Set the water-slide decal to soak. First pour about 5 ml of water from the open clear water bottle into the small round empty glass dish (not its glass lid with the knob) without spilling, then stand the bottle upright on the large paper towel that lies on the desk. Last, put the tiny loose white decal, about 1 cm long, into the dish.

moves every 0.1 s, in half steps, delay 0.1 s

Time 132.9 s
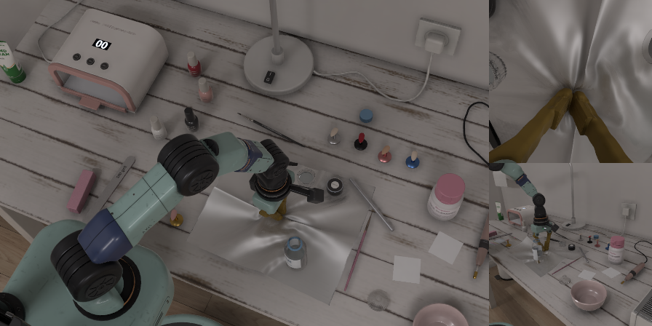C562 R487811384500600500448501415000e459715363

R500492500
R500490500
R500488500
R500490500
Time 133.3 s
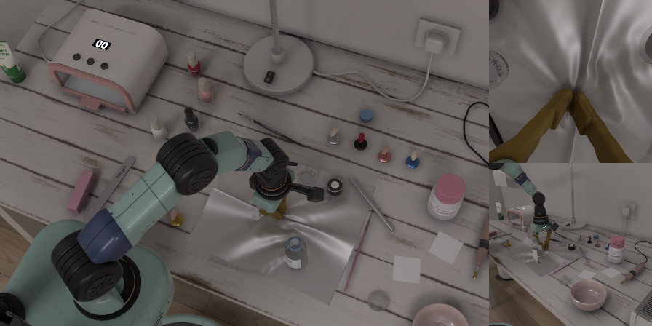C562 R487810384501600500448501415000e458714363

R500492500
R500494500
R500496500
hold
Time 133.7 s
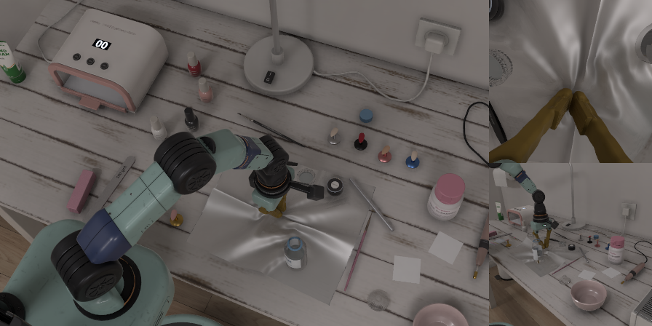C562 R487808384501600500448501415000e458713363

hold
R500500500500500500515
hold
R500502500
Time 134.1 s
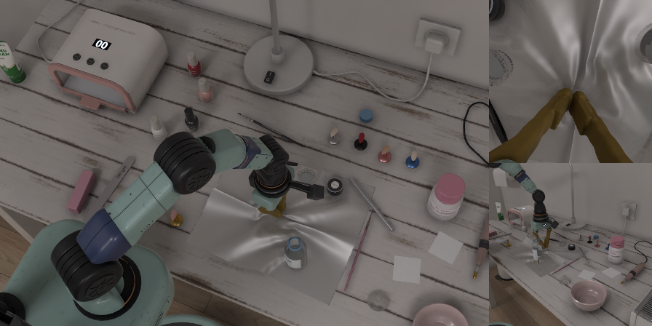C562 R487808384500600500448501415000e458713363

hold
hold
hold
hold
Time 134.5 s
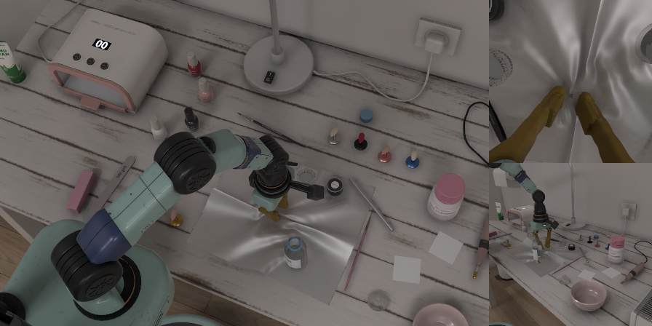C562 R487808384500600500448501415015e458713363

hold
hold
R500502500
hold
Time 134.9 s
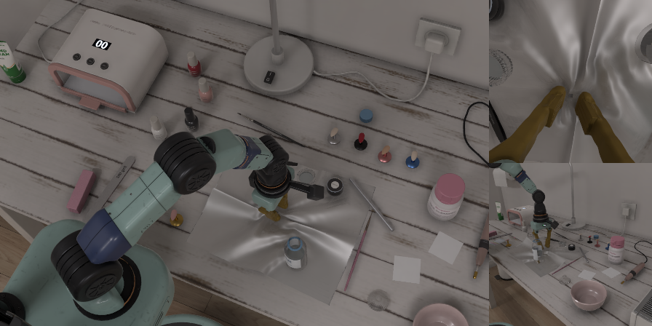C562 R487808384500600500448501415015e458713363

hold
hold
R500500500500500500494
R501500502
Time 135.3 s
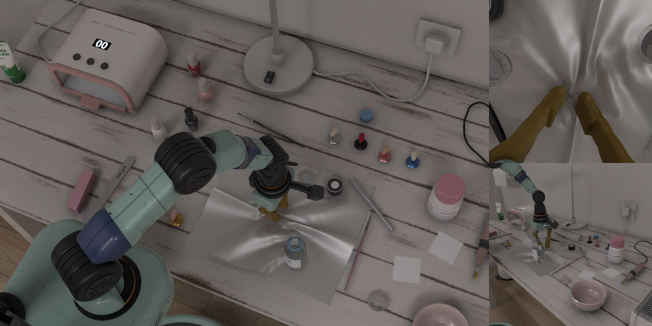C562 R487808384500600500448501415015e458713363

hold
hold
R502502499
hold
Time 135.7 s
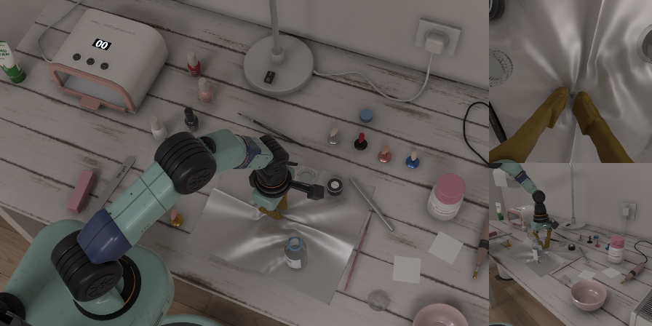C562 R487808385500600500448500415008e458713363

R500502500
R500504500
R500506500
R500508500
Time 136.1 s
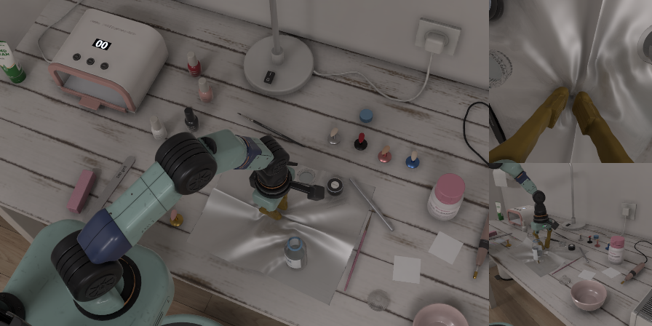C562 R487809384500600500448500415008e458714363

R500508500
R500508500
R500508500
R500508500
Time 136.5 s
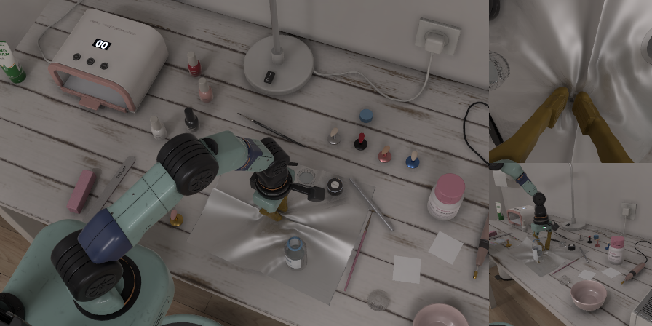C562 R487811384500600500448500415008e458715363

hold
R500506500
hold
hold
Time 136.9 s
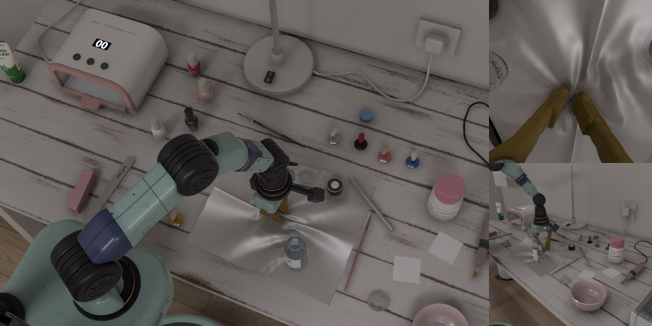C562 R487811384501600500448501415008e459716363

R500506500499500503497
hold
R500506500500500500500
hold
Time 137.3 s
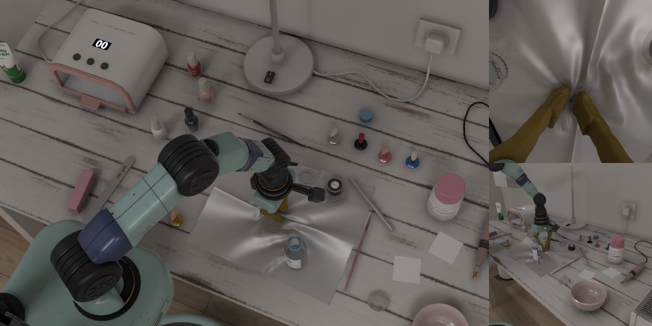C562 R487811384500600500448500415007e459716363

R500504500500500500507
hold
hold
hold
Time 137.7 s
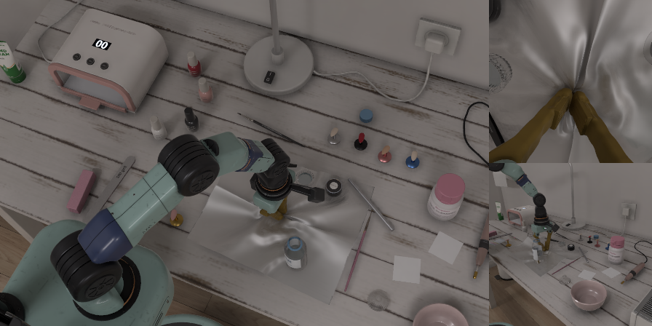C562 R487812385500600500448500415000e459716363

hold
hold
hold
hold
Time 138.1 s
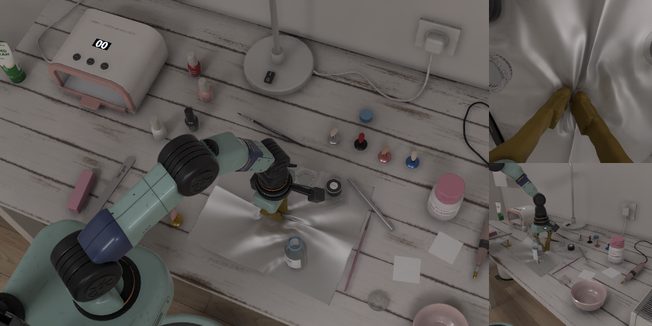C562 R487811385500600500448500415004e459716363

hold
hold
R500498500
R499490498
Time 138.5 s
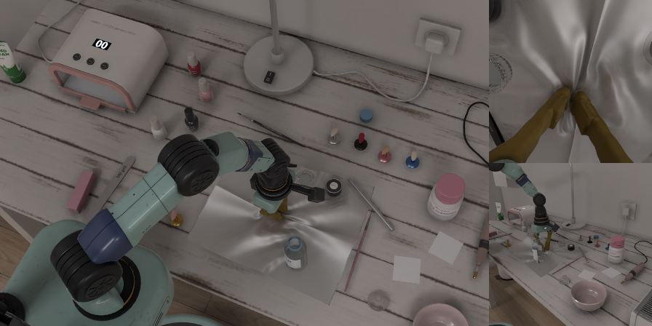C562 R487811385500600500448500415004e459716363

R500480500
R500474500
R498482501
hold
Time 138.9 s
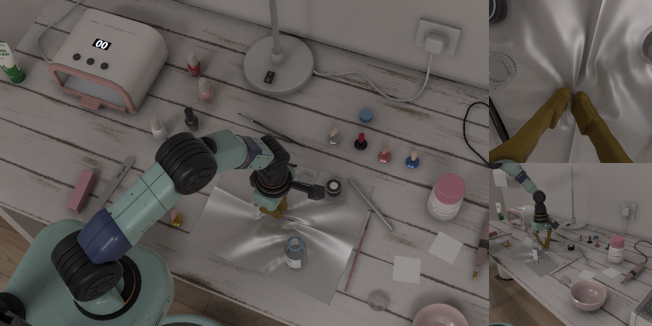C562 R487808384500600500448500415004e458713363

R500500500
hold
hold
R499484498500510500510
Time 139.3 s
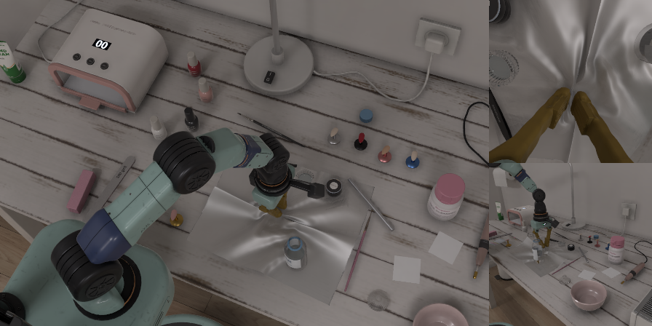C562 R487807385500600500448500415004e458713362

R499468496500524500500
R499466498500546500500
R500474500500570500500
R500482500498588501500
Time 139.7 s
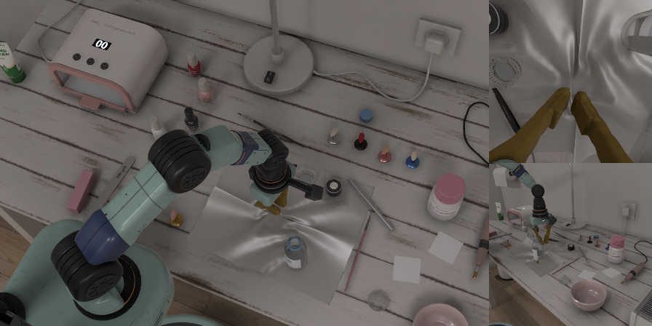C562 R487802384500600500434501425009e456709361

R500490500498596501500
R500500500500600500500
R500506500500600500500
R500512500500594500500
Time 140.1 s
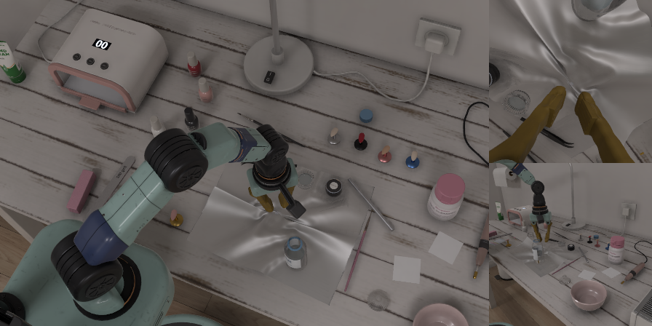C562 R487800384500600500402500483014e456708361

R500518500500586500500
R500522500500568500500
R500520500500548500500
R500512500500524500500
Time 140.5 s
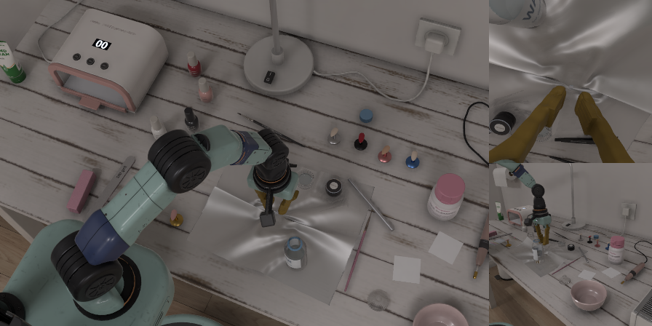C562 R487803384500600500409500542014e457710362

R502504499500508500500
hold
R500500500
hold
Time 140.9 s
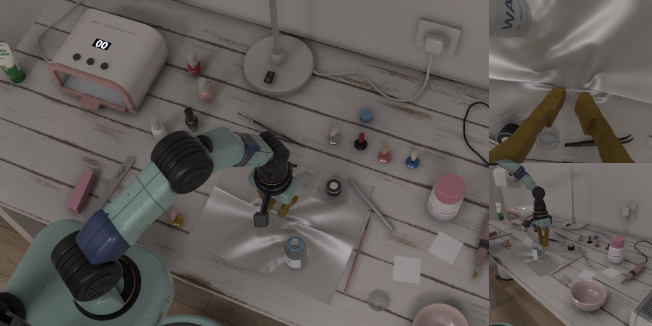C562 R487805384500600500415500552014e457711362

R500502500500498500494
R499504498500494500500
R497506497500492500500
R497510497500490500500
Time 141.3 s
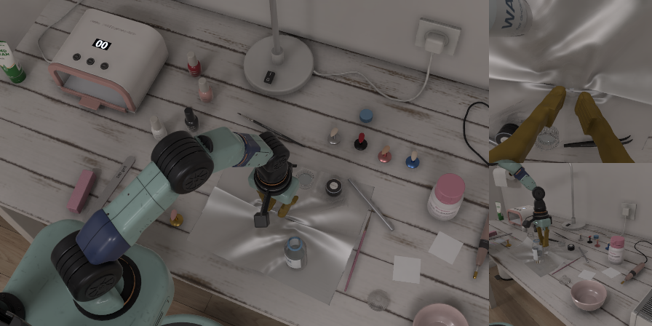C562 R487805384500600500414500551014e457711362

R497510497500490500500
R497510497500488500500
R497510499500490500500
R497508499500490500500
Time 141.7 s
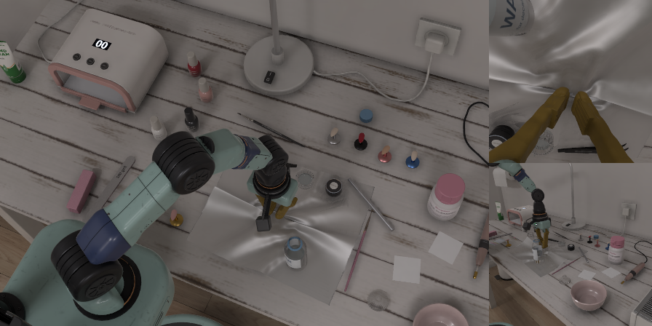C562 R486807383500600500410500544006e457712362

R497508499
R499508498
R500510500
R500510500
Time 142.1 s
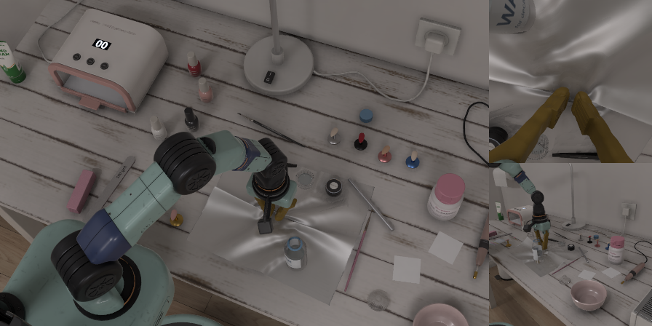C562 R486809383500600500408500540006e458713362

R500508500
R500508500
R500508500
R500508500
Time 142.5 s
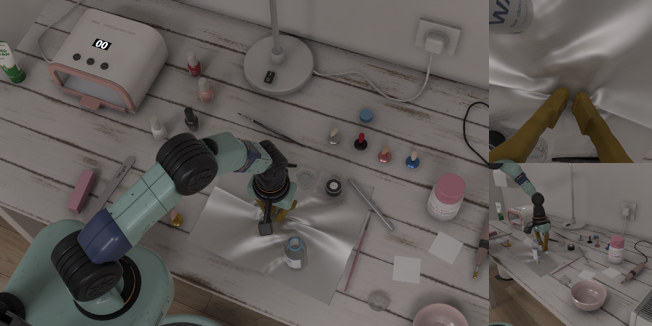C562 R486811383500600500408500540006e458714363

R500506500
hold
hold
hold
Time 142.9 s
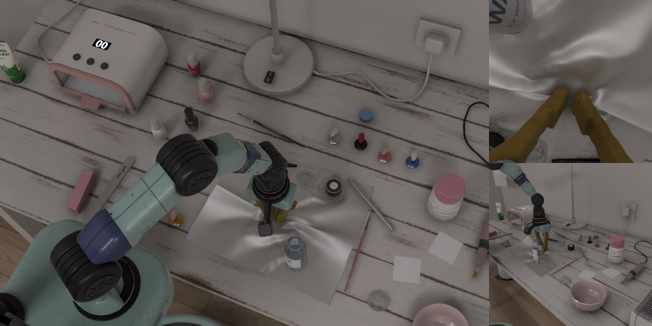C562 R486811383500600500408500540006e458715363

R500506500500500500495
hold
R500504500
hold
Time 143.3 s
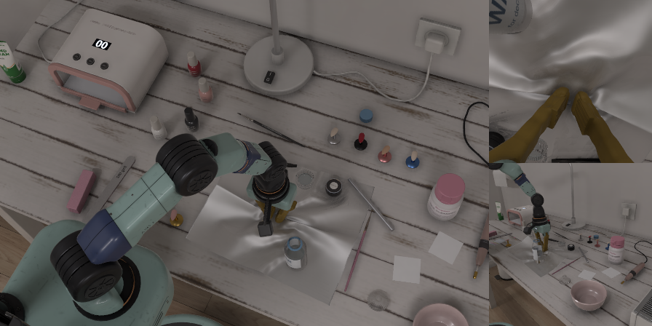C562 R486811383500600500408500540006e458715363

hold
hold
hold
hold
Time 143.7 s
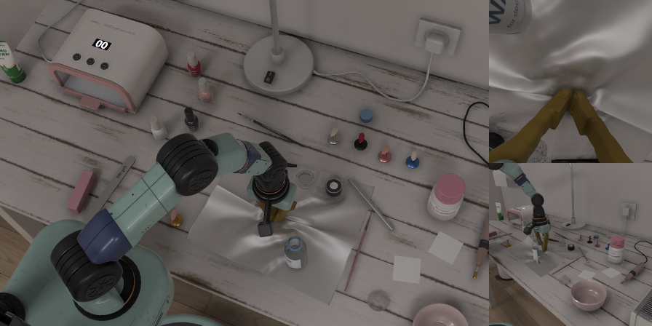C562 R486812383500600500408500540000e458715363

hold
hold
hold
hold
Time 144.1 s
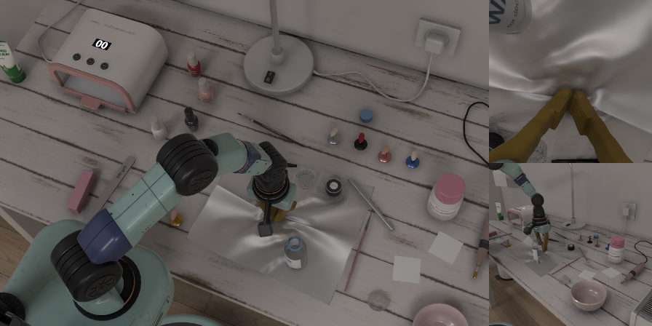C562 R486812383500600500408500540000e458715363

hold
hold
hold
R500498500
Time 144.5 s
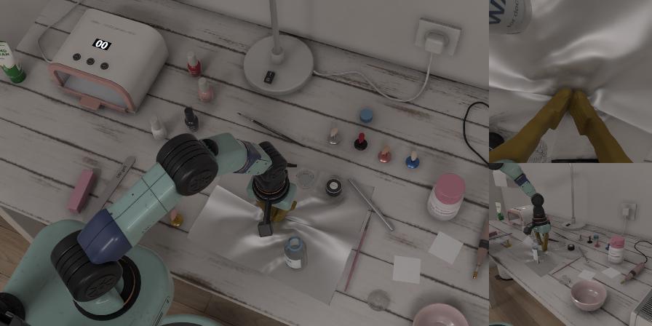C562 R486812383500600500408500540000e458715363

R500494500
R500490500
R500488500
R500488500
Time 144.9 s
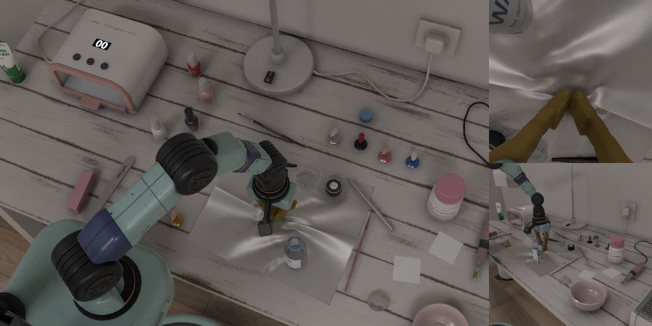C562 R486810383500600500408500540000e458714363

R500490500
R500490500
hold
R500496500
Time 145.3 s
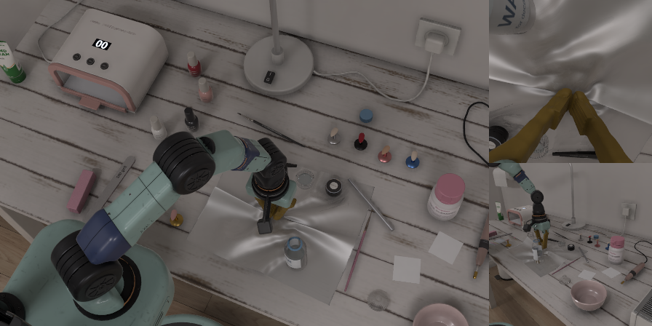C562 R486808383500600500408500540000e457712362

hold
hold
hold
R503498501
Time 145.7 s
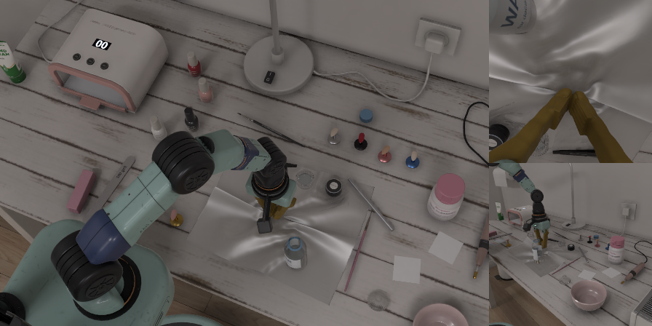C562 R486808383500600500408500540000e457712362

R503494501
R503490503
R501488504
R502486506
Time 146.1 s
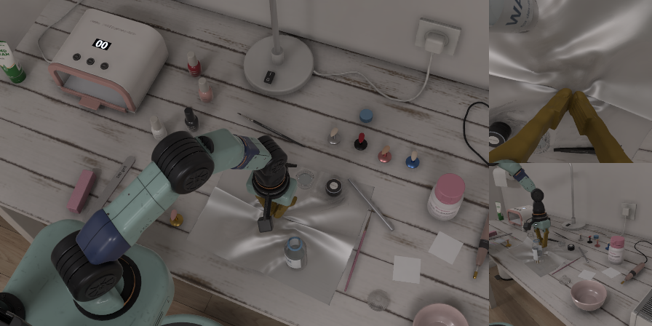C562 R486806383500600500408500540000e457711362

R503486503
R503486503
R503490503
hold
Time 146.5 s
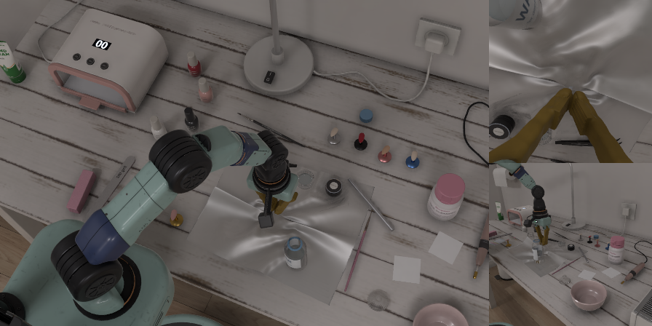C562 R487804384500600500408500540000e457710362

R500498500
hold
hold
hold
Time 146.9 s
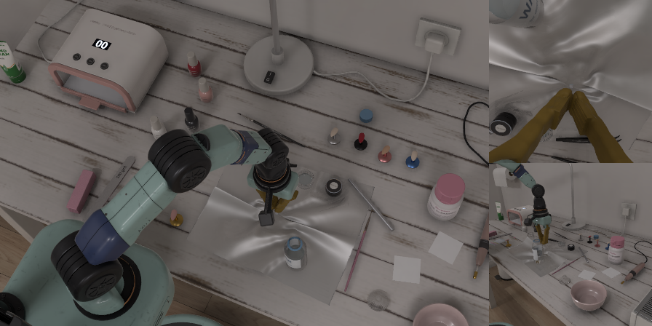C562 R487803384500600500408500540000e456710362

R498500501500518500511
R497500499500542500500
R497502499500566500500
R497504499498586501500
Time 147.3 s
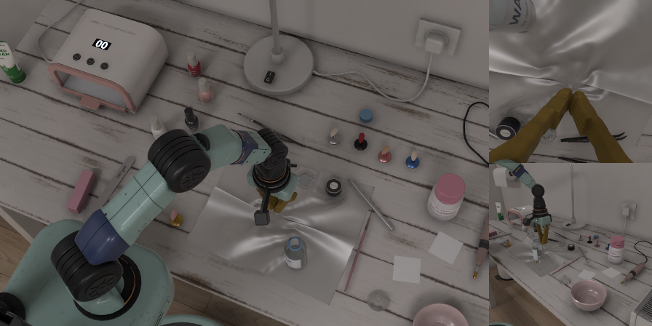C562 R486803384500600500415500552000e456709362

R500506500498598501500
R500506500500602500500
R500508500500598500500
R500508500500588500500
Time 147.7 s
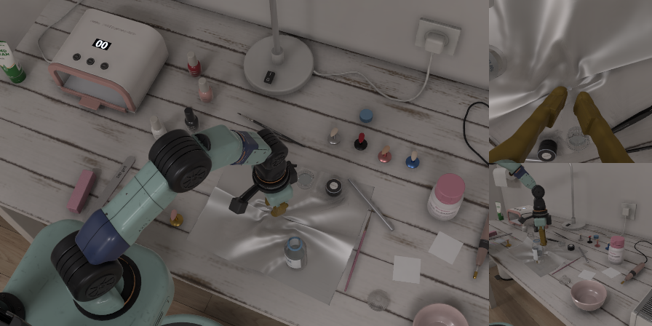C562 R486804384500600500466500594011e457710362

R500508500500568500500
R500508500500546500500
R500504500500524500500
hold
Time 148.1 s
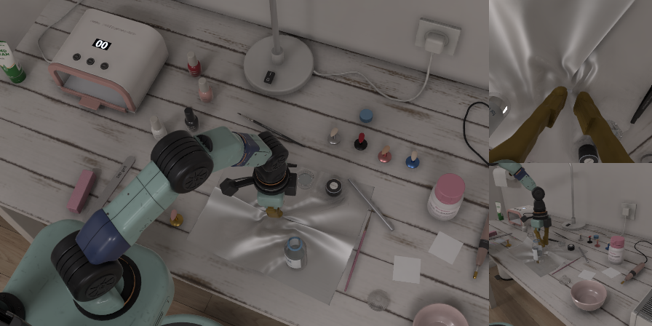C562 R486806384500600500516500599011e457711362

hold
hold
R501504502500506500500
R501510502500512500500
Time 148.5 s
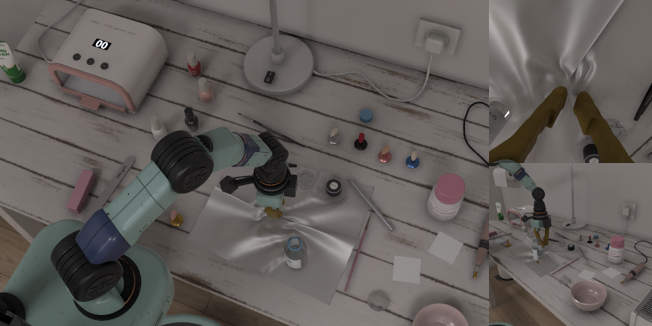C562 R486806384500600500519500598011e457711362

R501512502499514498500
R500512500499516498500
R500512500500514500500
R500510500500512500500
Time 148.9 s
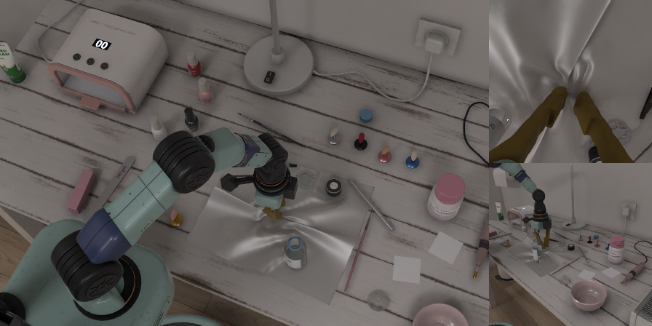C562 R486808385500600500529500596011e457713363

R503510501500508500500
R501510502
R500510500
R500510500
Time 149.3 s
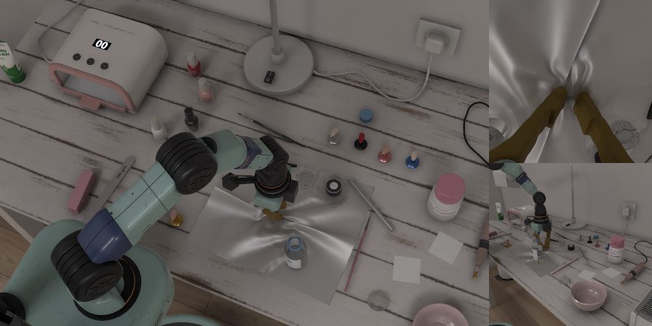C562 R486810385500600500535500594011e458715363

R500508500
R499506498
hold
hold
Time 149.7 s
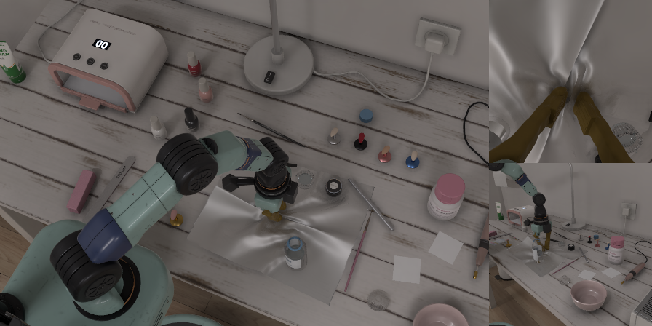C562 R486811385500600500535500594011e458716364

hold
R500506500500500500503
R500506500500500500497
hold
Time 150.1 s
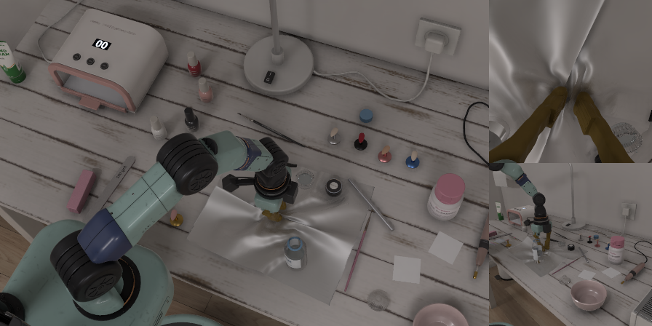C562 R486811385501600500535500594011e458716363

hold
hold
hold
hold
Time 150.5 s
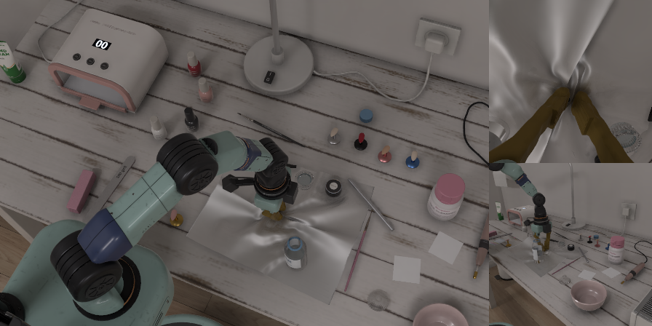C562 R486811385501600500535500594006e458716364

hold
hold
hold
hold
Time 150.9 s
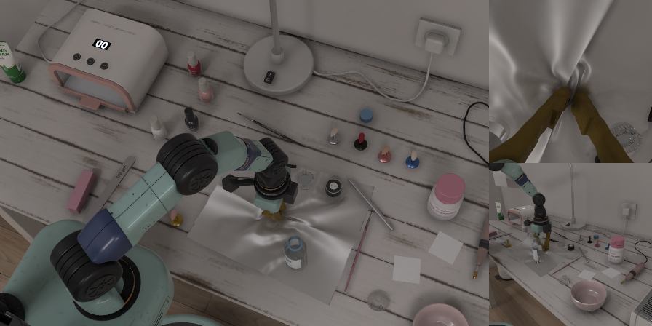C562 R486811385501600500535500594006e458716364

hold
hold
hold
hold
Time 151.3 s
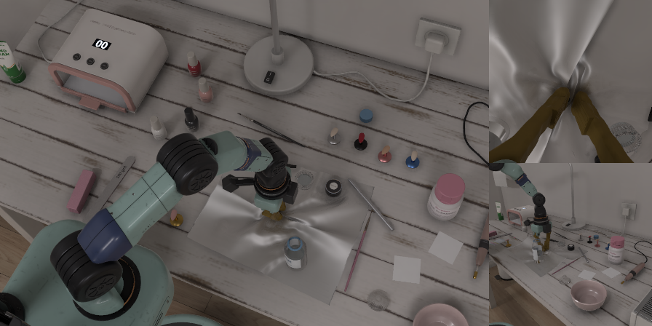C562 R486811385501600500535500594006e458716364

hold
hold
hold
hold
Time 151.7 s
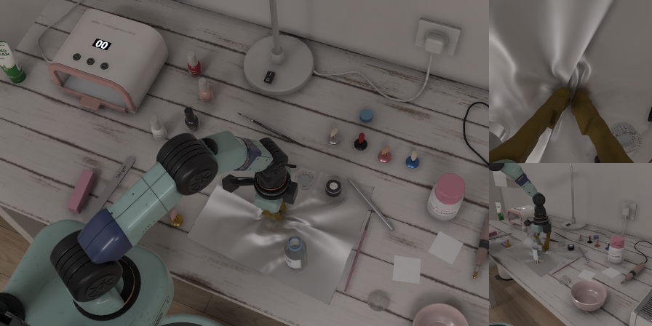C562 R486811385501600500535500594006e458716364

hold
hold
hold
hold
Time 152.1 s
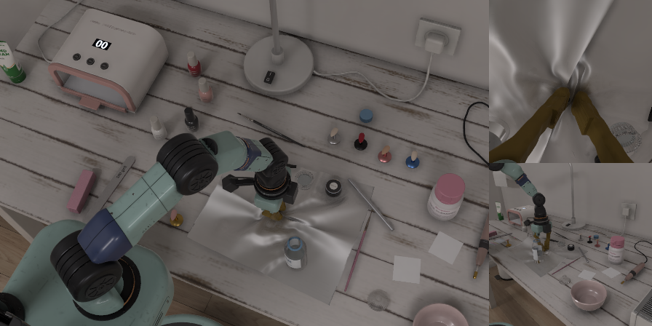C562 R486811385501600500535500594006e458716364

hold
hold
hold
hold
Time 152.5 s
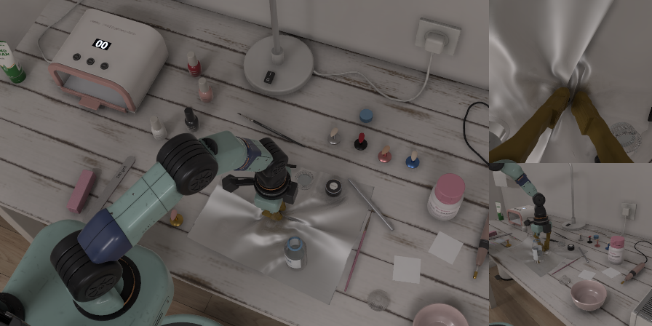C562 R486811385501600500535500594006e458716364

hold
hold
hold
hold
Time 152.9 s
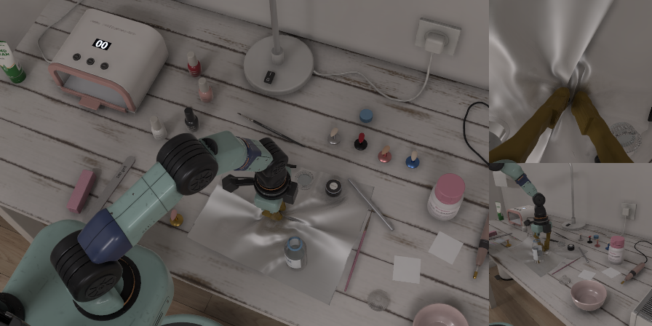C562 R486811385501600500535500594006e458716364

hold
hold
hold
hold
